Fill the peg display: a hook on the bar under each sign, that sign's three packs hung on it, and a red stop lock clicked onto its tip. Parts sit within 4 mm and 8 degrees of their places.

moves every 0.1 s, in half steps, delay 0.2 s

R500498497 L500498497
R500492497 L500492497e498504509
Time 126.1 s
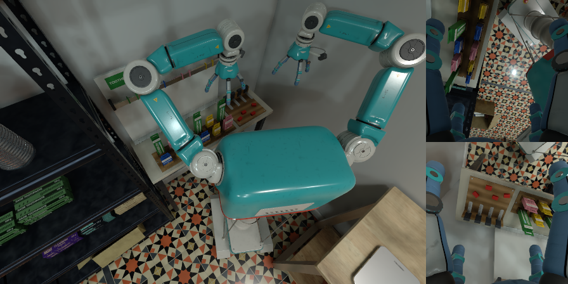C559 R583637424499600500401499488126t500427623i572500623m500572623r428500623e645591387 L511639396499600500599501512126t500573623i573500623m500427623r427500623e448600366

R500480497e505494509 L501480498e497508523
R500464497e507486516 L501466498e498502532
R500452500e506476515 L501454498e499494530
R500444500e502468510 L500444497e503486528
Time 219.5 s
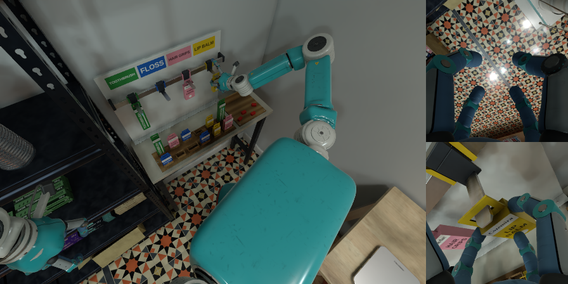C559 R505672450449548571528587461124t500402605i525500624m500539623r475500624e591606407 L425615258499600499567501575047t500531623i530500624m500470624r470500624e425595194

R482500529
R486500520
R495498509
hold
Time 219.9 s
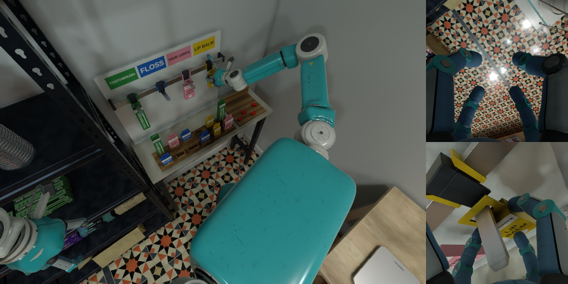C559 R499673458449549571528587461124t500402605i525500624m500539623r475500624e585607409 L425615258499600499567501575047t500531623i530500624m500470624r470500624e425595194

R501498498
hold
Ri510500500r490500500
hold
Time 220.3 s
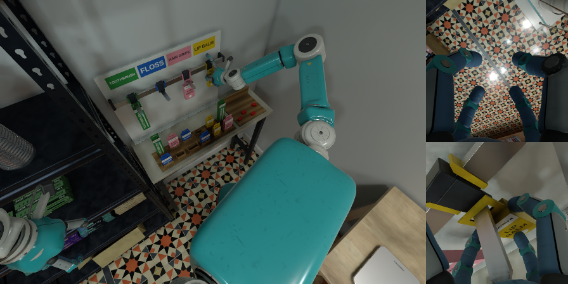C559 R499673459449548571528587461124t500402605i525500624m500539623r475500624e585607409 L425615257499600499567501575047t500531623i530500624m500470624r470500624e425595194

Ri511500500r489500500
Ri511500500r489500500
Ri509500500r491500500
Rr494500500
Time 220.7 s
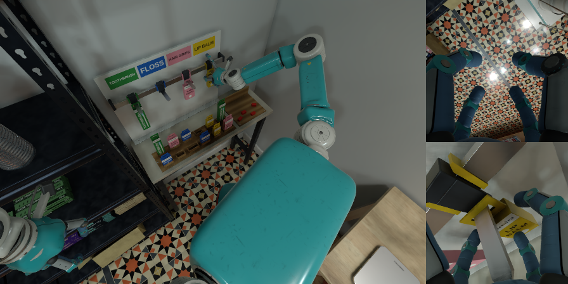C559 R499673459449548571528588461124t500402605i534500624m500539623r465500624e585607409 L425615257499600499567501575047t500531623i530500624m500470624r470500624e425595194

Ri503500500
Rr499500500
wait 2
R513496484
R525496466
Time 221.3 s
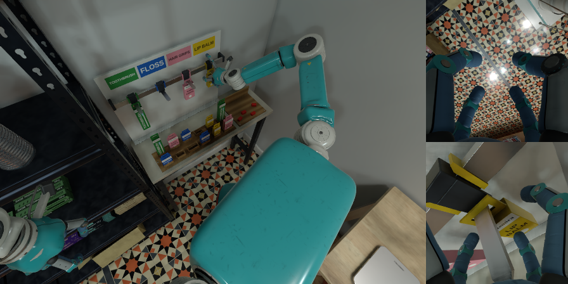C559 R499673459449548571528588461124t500402605i541500624m500539623r459500624e585607409 L425615257499600499567501575047t500531623i530500624m500470624r470500624e425595194

R538504446e533496494
R549514434e541504494
R552530429e541514497
R554542428499500502500e530518498
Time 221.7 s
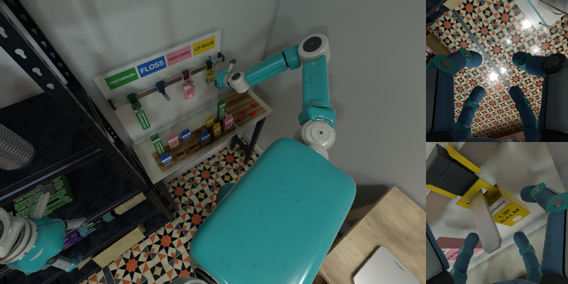C559 R505674450449548571528588461124t500402605i541500624m500539623r459500624e592607408 L425615257499600499567501575047t500531623i530500624m500470624r470500624e425595194

R554552430
R553556435
R550564438
R545568441
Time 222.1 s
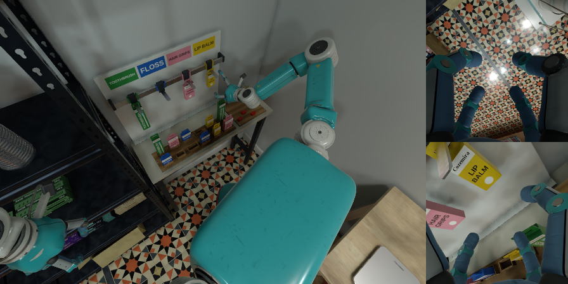C559 R515682437449548571528588460124t500402605i541500624m500539623r459500624e597610407 L425615257499600499567501575047t500531623i530500624m500470624r470500624e425596194

R537572442498500499500
R531576443
R526576446
R521570452500502500500e475574508 Le499500502
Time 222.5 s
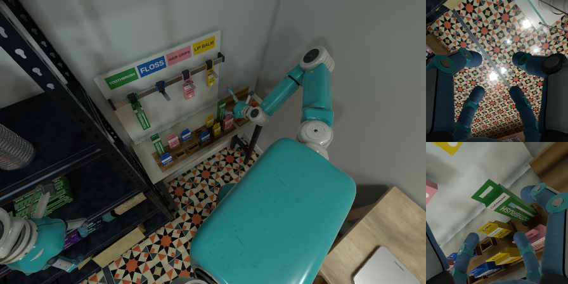C559 R525697424449549571528587460124t500402605i541500624m500539623r459500624e596620410 L425615257499600499567501575047t500531623i530500624m500470624r470500624e425596194

R510556472
R502538488497502500500
R498518499
hold
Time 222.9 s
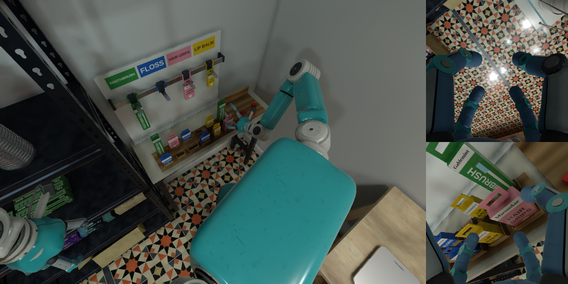C559 R529714414450549571528587460124t500402605i541500624m500539623r459500624e590636412 L425615257499600499567501575047t500531623i530500624m500470624r470500624e425596195

hold
hold
R494506511
R488514521501500498500
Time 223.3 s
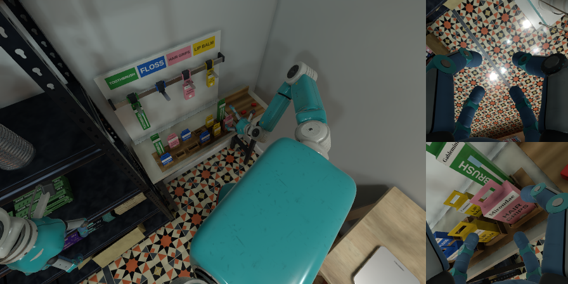C559 R528716414450550571528587459124t500402605i541500624m500539623r459500624e590636412 L425615257499600499567501575047t500531623i530500624m500470624r470500624e425596194

R485518524
R485516524
R486512520
R487510516
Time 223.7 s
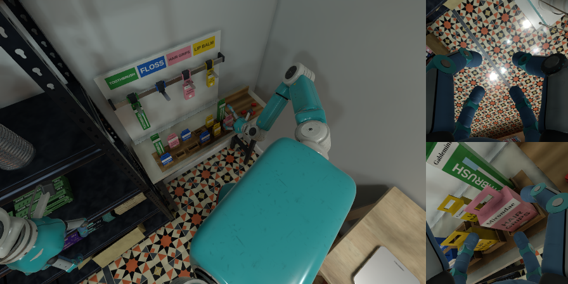C559 R526719419451550571529587459124t500402605i541500624m500539623r459500624e588637412 L425615258499600499567501575047t500531623i530500624m500470624r470500624e425596194

hold
R500500503
hold
hold
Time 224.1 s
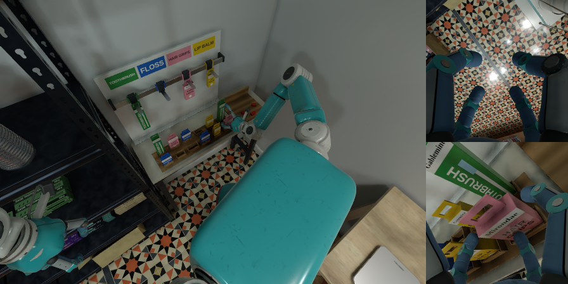C559 R524721421451550571528587459124t500402605i541500624m500539623r459500624e586638412 L425615258499600499567501575047t500531623i530500624m500470624r470500624e425596194

Ri492500500r508500500
Ri488500500r512500500
hold
hold
Ri494500499r506500499
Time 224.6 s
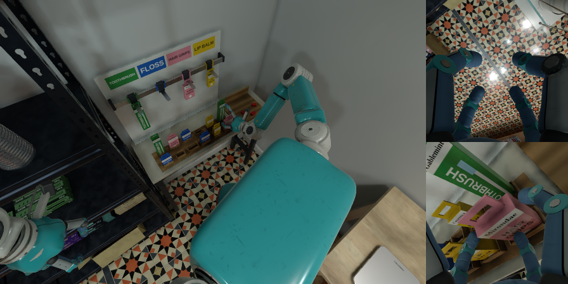C559 R524721422451550571529587459124t500402605i536500624m500539623r464500624e586638412 L425615257499600499567501575047t500531623i530500624m500470624r470500624e425596194

Ri492500498r508500498
Ri489500497r511500497
Ri488500496r512500496
Ri487500496r514500496
Ri486500496r515500496
hold
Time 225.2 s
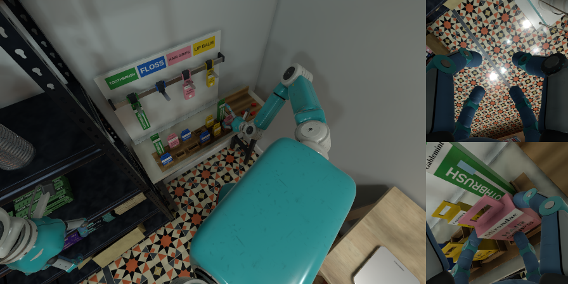C559 R524721422451550571528587459124t500402605i532500624m500539623r468500624e586638412 L425615257499600499567501575047t500531623i530500624m500470624r470500624e425596195

hold
R501480498
R500460500
R497442500
R493432499e516450500 Le500500500
R477424502e504448498
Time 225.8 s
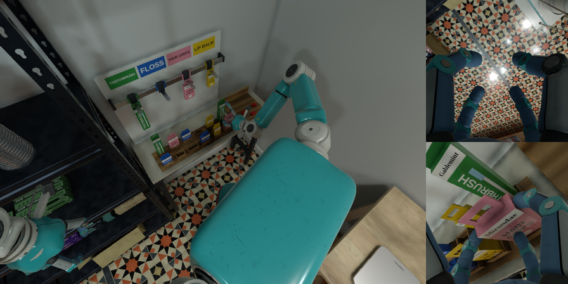C559 R524716422451550571529587459124t500402605i532500624m500539623r468500624e588636412 L425615258499600499567501575047t500531623i530500624m500470624r470500624e425596195

R458420504e493446499
R443420503
R433424500501500498500
R428432493
